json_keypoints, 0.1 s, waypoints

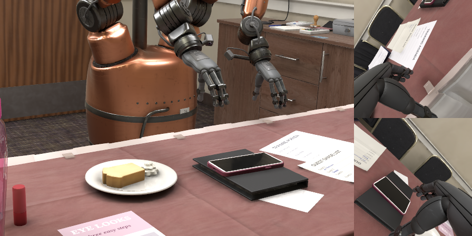R 691 -217 146, 16 10 -98, 99 -7 15, 81, tips 12 -11 103, 18 89 104, 3 90 105, -11 90 102. L 503 122 59, 0 0 -100, -100 0 0, 81, tips 13 10 103, 18 -89 104, 3 -89 105, -11 -90 102. Camera 1672 -966 455, -80 53 -28, 55 84 4
{"right": {"points": [672.5, -228.8, 263.8, 641.8, -213.2, 138.3, 741.0, -220.3, 153.5], "thumb": [12.4, -10.5, 103.1], "index": [18.0, 89.3, 104.2], "middle": [2.9, 90.0, 105.1], "ring": [-10.7, 89.8, 102.3]}, "left": {"points": [503.3, 121.9, 178.7, 452.9, 121.9, 58.7, 553.5, 121.9, 58.7], "thumb": [12.6, 10.3, 103.3], "index": [17.8, -89.0, 104.3], "middle": [3.4, -89.5, 105.3], "ring": [-10.6, -90.1, 102.1]}}

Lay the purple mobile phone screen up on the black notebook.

{"done": true}
